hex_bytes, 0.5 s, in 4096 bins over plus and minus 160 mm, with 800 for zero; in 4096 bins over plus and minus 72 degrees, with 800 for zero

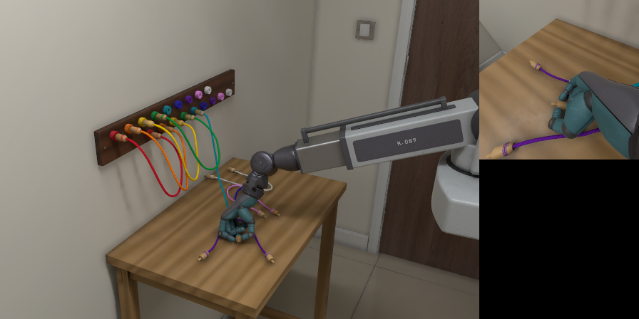R 7 782 1159, 19 81 -55, -92 34 19, 3, tips 17 30 104, 19 62 105, 7 34 82, -8 29 73, -17 31 64. Base. Camera 784, 0 42 91, 100 -1 0

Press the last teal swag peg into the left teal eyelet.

7DC75C6DE7127D178ADD88008008007F481F7FA80180381580881283B7FE809818800800800
